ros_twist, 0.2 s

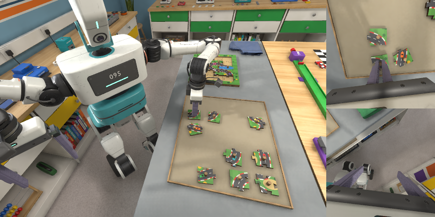R 341 -319 195, 0 0 -100, 0 -100 0, 128. L 347 264 32, 0 0 -100, 69 -72 0, 10. Base. Camera 726 -144 628, -60 36 -71, 58 81 -8

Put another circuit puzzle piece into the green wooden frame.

right_twist: {linear: {x: 0.000, y: 0.000, z: 0.000}, angular: {x: 0.00, y: 0.00, z: 0.00}}
right_gripper: {position: 0.128}
left_twist: {linear: {x: -0.007, y: 0.015, z: 0.071}, angular: {x: 0.00, y: 0.00, z: 0.00}}
left_gripper: {position: 0.000}
cmd_vel: {linear: {x: 0.000, y: 0.000}, angular: {z: 0.00}}
